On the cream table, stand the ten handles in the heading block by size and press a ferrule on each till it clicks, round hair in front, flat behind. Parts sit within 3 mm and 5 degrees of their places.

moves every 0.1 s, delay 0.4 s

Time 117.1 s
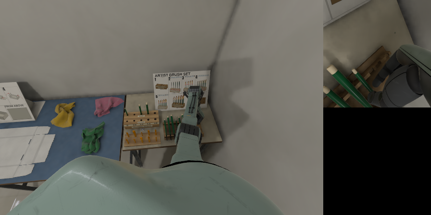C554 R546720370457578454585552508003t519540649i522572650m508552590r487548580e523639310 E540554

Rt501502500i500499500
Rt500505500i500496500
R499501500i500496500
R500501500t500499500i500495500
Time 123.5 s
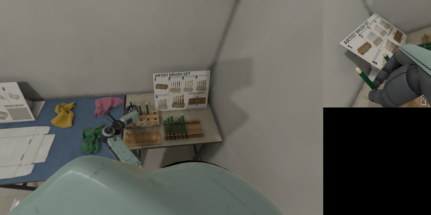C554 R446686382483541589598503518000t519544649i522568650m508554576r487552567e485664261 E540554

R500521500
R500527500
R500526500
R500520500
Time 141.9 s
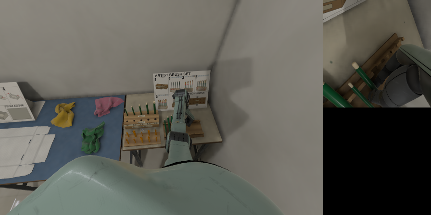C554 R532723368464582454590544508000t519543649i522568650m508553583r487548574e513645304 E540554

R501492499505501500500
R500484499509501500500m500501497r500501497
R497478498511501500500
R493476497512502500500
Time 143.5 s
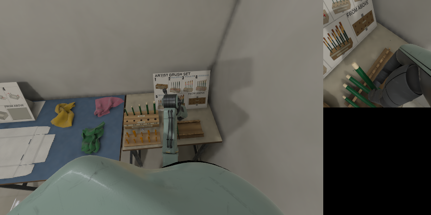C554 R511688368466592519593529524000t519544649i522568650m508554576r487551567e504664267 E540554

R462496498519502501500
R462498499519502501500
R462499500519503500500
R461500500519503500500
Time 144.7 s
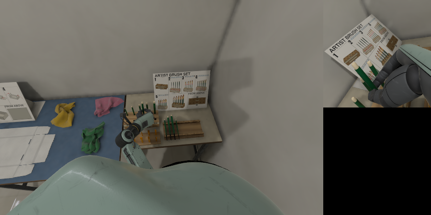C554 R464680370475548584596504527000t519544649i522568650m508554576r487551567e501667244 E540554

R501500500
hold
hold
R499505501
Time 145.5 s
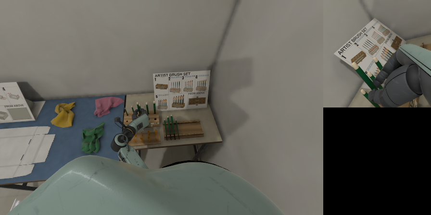C554 R460681371475542587597503526000t519544649i522568650m508554576r487551567e500667245 E540554

R500507500
R500504500
hold
R500500500
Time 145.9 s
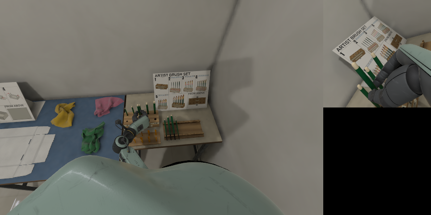C554 R460686371475541588596502527000t519544649i522568650m508554576r487551567e501667245 E540554

hold
R500501500
R500505500
R500511500
R500521500
R500527500
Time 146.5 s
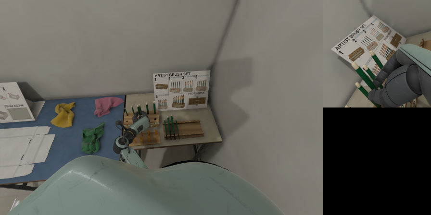C554 R460687371475541588596502527000t519544649i522568650m508554576r487551567e501667245 E540554

R500525500
R500520499
R500514499
R500509500t501508498i501492498
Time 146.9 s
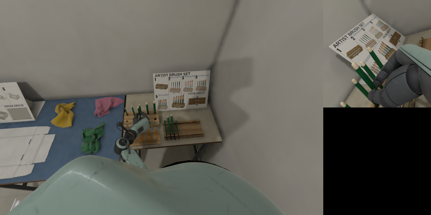C554 R460694371475541588596502527000t519544649i522568650m508554576r487551567e500667245 E540554

Rt500503499i500497499
Rt500499500i500500499
Ri500501500
Rt501499500
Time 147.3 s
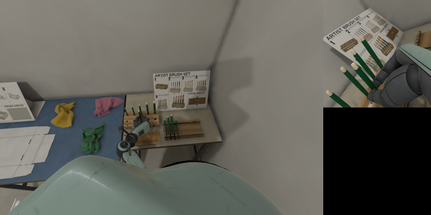C554 R460701371475541588596501527000t519543649i522568650m508554576r487551567e500667246 E540554

Ri500501500
Rt501497500i500503500
Rt500495499i499506499m500499503r500499504
Rt500496500i499504500m500500505r500499506
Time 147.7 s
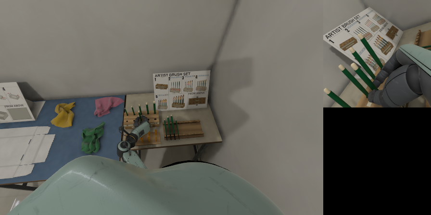C554 R460702371475541588596502527001t519542649i521570651m508554576r487551567e500667246 E540554

Rt500498500m500497507r500499506
R501500498m500499508r500499507
R502497493t500501500i500499500r500499506
R504492488499500500500m500502504r500499505
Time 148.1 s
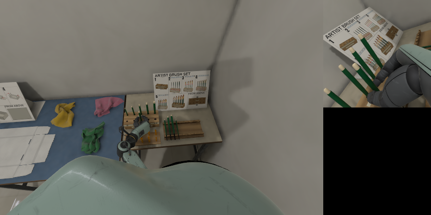C554 R460702371475541588596502527007t519538649i521574650m508553578r487551569e500667246 E540554

R509484483495499500500m500500503
R514479481491498500500t500503500i500497500m500500503
R516480485487498501500t501505499i501495499m500500501
R516482491484498501500t500502500i500498500m500501501
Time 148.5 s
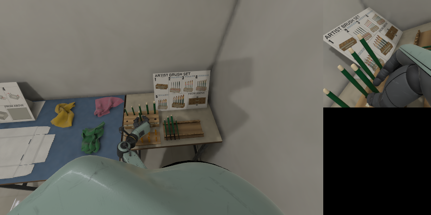C554 R461701369475542588596502527007t519537649i521575651m508552586r487549578e502667243 E540554

R516482494483497501500
R516483495483497501500i500501500
R516483495483497501500
R516484495483497501500
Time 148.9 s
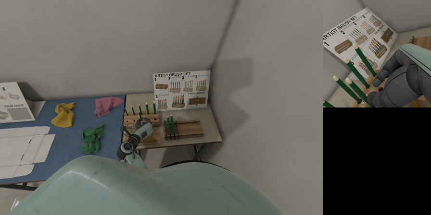C554 R466694361472555579596507528002t520541649i521571650m508552589r487549580e507667237 E540554

R517486496483497501500
R518489497483497501500
R519493499483497501500
R521496500482497501500
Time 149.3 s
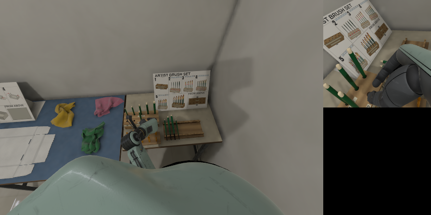C554 R473687358467572561594517530003t519540649i521572650m508553590r487549580e505667240 E540554

R523500502482497501500
R524505504483497501500
R526511507483497501500
R528516510483497501500
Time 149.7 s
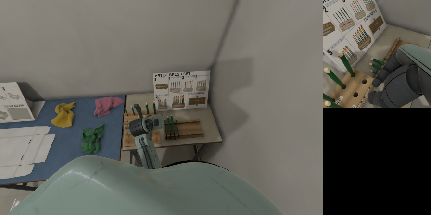C554 R481683356463585539592527529003t519540649i521572650m508553590r487549580e501667250 E540554

R531522512483497500500
R533527513483497500500
R533529514483497501500
R533528514484497501500
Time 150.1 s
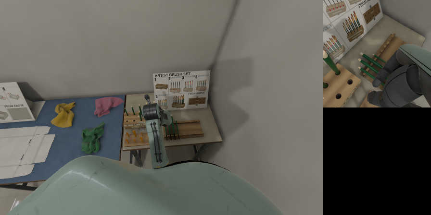C554 R492687356459590513589537525003t519540649i521572650m508553590r487549580e501665264 E540554

R531526514485497500500
R528525512487497500500
R525523511488498500500
R522520510489498499500
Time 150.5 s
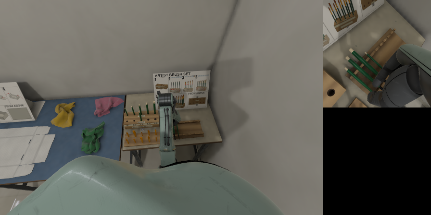C554 R506699361457589487587545519003t519540649i521572650m508553590r487549580e505660279 E540554

R521518510490498499500
R519517508492498500500
R515515506493498500500
R511510504495499499500
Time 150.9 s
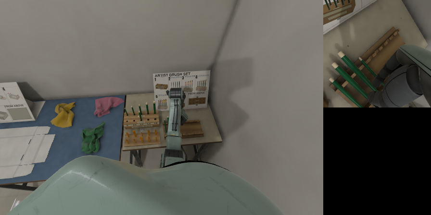C554 R518709365456583466586550513003t519540649i521572650m508553590r487549580e510653293 E540554

R505504502
hold
hold
hold
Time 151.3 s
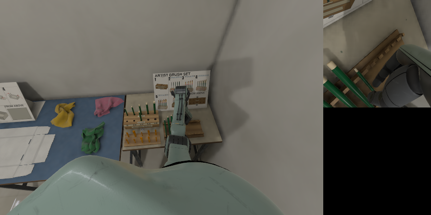C554 R526716368457578454585552508003t519540649i521572650m508553590r487549580e513645304 E540554

R500504500
R499508499
R497511497
R497512496
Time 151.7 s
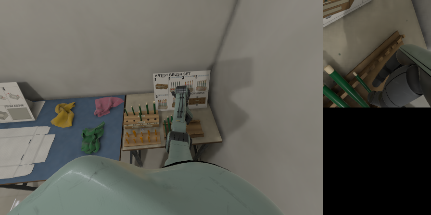C554 R526716368458578454585551508003t519540649i521572650m508553590r487549580e513646304 E540554

R498510497
R498508498
hold
hold
